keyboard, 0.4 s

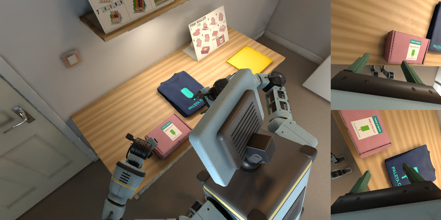R 191 889 603, -44 89 10, -49 -33 81, 90. L -89 889 338, 3 93 35, 77 -25 59, 90. Base. Camera 1090, 0 84 54, 100 0 0

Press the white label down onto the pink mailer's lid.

esc
